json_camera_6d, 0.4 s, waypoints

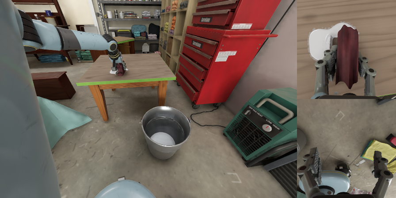R 548 150 260, -2 79 61, 69 45 -56, 104. L -202 -229 742, 3 28 96, 100 2 -3, 35. Head 46 39. Camera 785, 0 -78 -63
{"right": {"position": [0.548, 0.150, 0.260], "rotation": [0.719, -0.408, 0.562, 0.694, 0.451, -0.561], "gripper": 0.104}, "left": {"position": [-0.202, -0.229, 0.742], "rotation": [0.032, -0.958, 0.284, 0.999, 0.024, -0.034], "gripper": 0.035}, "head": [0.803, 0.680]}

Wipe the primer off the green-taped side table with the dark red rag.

{"right": {"position": [0.548, 0.149, 0.261], "rotation": [0.718, -0.413, 0.560, 0.696, 0.453, -0.558], "gripper": 0.104}, "left": {"position": [-0.259, -0.227, 0.745], "rotation": [0.025, -0.957, 0.288, 1.000, 0.018, -0.025], "gripper": 0.027}, "head": [0.801, 0.683]}
